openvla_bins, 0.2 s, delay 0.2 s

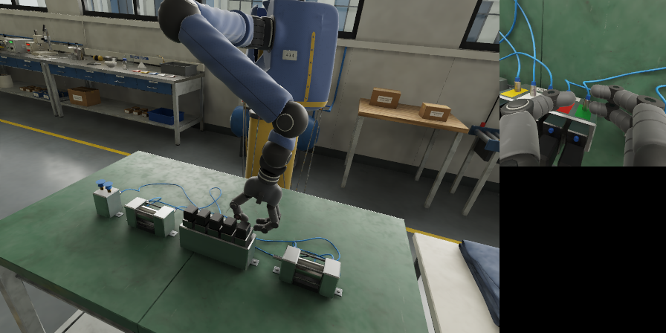R 4 179 844, -26 82 52, 93 35 -9, 22, tips 0 -23 159, 15 21 160, -15 21 160. Base. Camera 1473, 8 -89 -46

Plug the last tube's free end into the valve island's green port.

126 111 135 118 128 123 51 128 122 129 128 135 128 128 135 128 128 128 128
